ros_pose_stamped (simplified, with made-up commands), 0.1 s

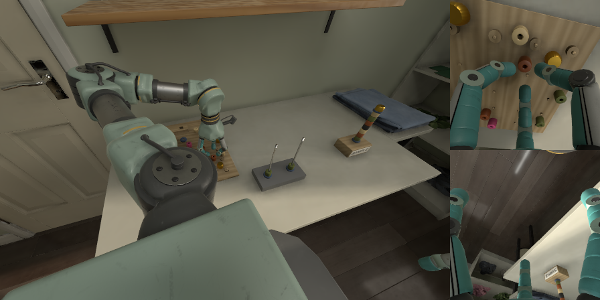R 451 -34 227, 0 0 -100, 0 100 0, 142, tips 0 -82 147, 71 41 147, -71 41 147. L 190 527 62, 0 0 -100, 60 -80 0, 29, tips 0 23 146, 20 -11 147, -20 -11 146. Base. Head 67 46. Camera 54 77 550, 27 64 -72, 92 -38 0
right_pose: {position: {x: 0.4505, y: -0.0342, z: 0.2268}, orientation: {x: 0.000, y: -1.000, z: 0.001, w: 0.001}}
right_gripper: {position: 0.1421}
right_thumb: {thumb_x: 0.0000, thumb_y: -0.0818, thumb_z: 0.1467}
right_index: {index_x: 0.0707, index_y: 0.0408, index_z: 0.1467}
right_middle: {middle_x: -0.0707, middle_y: 0.0408, middle_z: 0.1467}
left_pose: {position: {x: 0.1896, y: 0.5270, z: 0.0622}, orientation: {x: 0.948, y: 0.318, z: 0.002, w: 0.001}}
left_gripper: {position: 0.0292}
left_thumb: {thumb_x: 0.0000, thumb_y: 0.0226, thumb_z: 0.1462}
left_index: {index_x: 0.0195, index_y: -0.0110, index_z: 0.1467}
left_middle: {middle_x: -0.0198, middle_y: -0.0114, middle_z: 0.1462}
base: {forward: 0.0000, left: 0.0000, turn_left: 0.000}
head: {pan: 1.177, tilt: 0.799}

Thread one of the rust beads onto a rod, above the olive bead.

right_pose: {position: {x: 0.4505, y: -0.0341, z: 0.2269}, orientation: {x: 0.000, y: -1.000, z: 0.000, w: 0.001}}
left_pose: {position: {x: 0.1900, y: 0.5269, z: 0.0457}, orientation: {x: 0.948, y: 0.319, z: 0.002, w: 0.001}}
left_gripper: {position: 0.0291}
left_thumb: {thumb_x: 0.0000, thumb_y: 0.0220, thumb_z: 0.1462}
left_index: {index_x: 0.0198, index_y: -0.0110, index_z: 0.1467}
left_middle: {middle_x: -0.0192, middle_y: -0.0114, middle_z: 0.1461}
base: {forward: 0.0000, left: 0.0001, turn_left: 0.000}
head: {pan: 1.175, tilt: 0.799}
